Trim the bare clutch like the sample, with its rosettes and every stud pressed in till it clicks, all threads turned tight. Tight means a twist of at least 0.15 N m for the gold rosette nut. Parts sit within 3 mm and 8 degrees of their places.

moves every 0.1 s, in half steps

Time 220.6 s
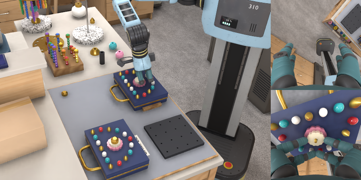C540 R514714522517599504480500598032t519476609i519524609m481506608r481494608e489651594 L621644449500600500409500543112t519566631i519434631m481434631r481566631e683604491

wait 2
Rt500501499i500498499m500499499r500501499
Rt500499500i500499500m500499500r500499500
Rt500499501i500501501m500502500r500498500
Rt500498502i500503502m500505500r500496500
Rt500492507i500509507m500516500r500485500
Rt500487511i500515511m500521505r500479505
Rt500487509i500508506
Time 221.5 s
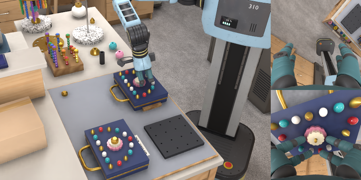C540 R514714522517599503480500598044t519470614i519530614m481516609r481484609e489651594 L621644449500600500409500543112t519566631i519434631m481434631r481566631e683604491

Rt500497502i500498499
Rt500503497i500493495
Rt500505496
Rt500505496
Rt500504497
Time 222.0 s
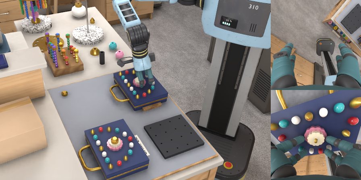C540 R514714521517599503480500598046t519468616i519530614m481529614r481471613e489651594 L621644449500600500409500543112t519566631i519434631m481434631r481566631e683604491

Rt500501500i500499500m500499500r500501500
Rt500502500i500496499m500496499r500504499
Rt500502500i500495499
Ri500496498m500496498r500504498
Rt500502499
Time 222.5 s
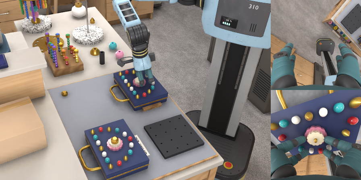C540 R514714522517599503480500598039t519471615i519526613m481526613r481474612e489651594 L621644449500600500409500543112t519566631i519434631m481434631r481566631e683604491

R502500501r500501499
R502498501i500500499m500500499r500500499
R502486501t500501499m500501500r500499500
R499470502
R491452500i500502501m500503502r500497502
R473442500500498500500t500498500i500504502m500504502r500496502
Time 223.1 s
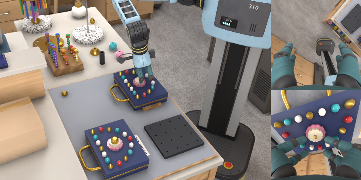C540 R513709521517599503480500598039t519472613i519527612m481526612r481474612e489650595 L621644449500600500409500543112t519566631i519434631m481434631r481566631e683604491

R440452498499486502500
R408468500500472504500t500499500i500502501
R383486500499458506500
R374494500498450508500m500501500e497494487
R369500500495448509500r500499500e498494483
